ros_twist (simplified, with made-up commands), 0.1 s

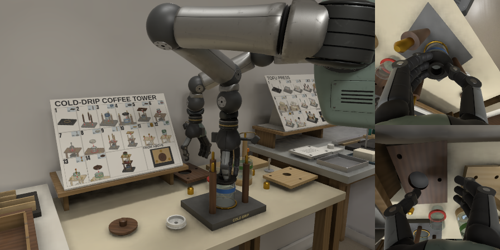R 661 -166 91, 0 0 -100, -33 -95 0, 70, tips 0 -45 145, 23 42 147, 0 43 147, -23 42 147. L 395 39 133, 0 0 -100, -31 95 0, 29, tips 0 22 145, 23 -19 145, 0 -25 147, -23 -23 147. Base. Camera -13 815 466, 58 -79 -20, -81 -59 -1

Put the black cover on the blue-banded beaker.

right_twist: {linear: {x: 0.000, y: 0.000, z: 0.000}, angular: {x: 0.00, y: 0.00, z: 0.00}}
right_gripper: {position: 0.069}
right_thumb: {thumb_x: 0.000, thumb_y: 0.000, thumb_z: 0.000}
right_index: {index_x: 0.000, index_y: 0.000, index_z: 0.000}
right_middle: {middle_x: 0.000, middle_y: 0.000, middle_z: 0.000}
right_ring: {ring_x: 0.000, ring_y: 0.000, ring_z: 0.000}
left_twist: {linear: {x: -0.003, y: 0.003, z: -0.021}, angular: {x: 0.00, y: 0.00, z: 0.00}}
left_gripper: {position: 0.014}
left_thumb: {thumb_x: 0.000, thumb_y: 0.000, thumb_z: 0.000}
left_index: {index_x: 0.000, index_y: 0.000, index_z: 0.000}
left_middle: {middle_x: 0.000, middle_y: 0.000, middle_z: 0.000}
left_ring: {ring_x: 0.000, ring_y: 0.000, ring_z: 0.000}
cmd_vel: {linear: {x: 0.000, y: 0.000}, angular: {z: 0.00}}
